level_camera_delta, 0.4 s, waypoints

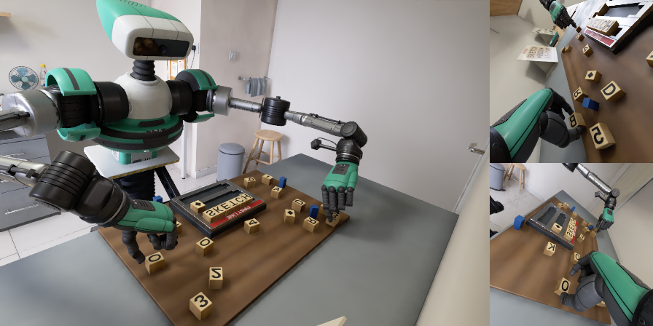R -131 377 403, 7 100 6, 79 -9 61, 23, tips 15 21 125, 15 74 126, 7 44 74, -10 40 66, -21 39 60. L 271 386 593, 15 96 -22, 63 8 77, 14, tips 15 -25 124, 15 -65 125, 7 -43 72, -10 -40 64, -21 -39 58. Base. Camera 429, 4 41 91, 99 -10 0

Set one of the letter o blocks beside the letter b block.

R500500500500500500499t500500500i500500500m500500500r500500500l500500500 L450452500501474501486t501483495i503517495m500500495r500500495l501500497 B500500500
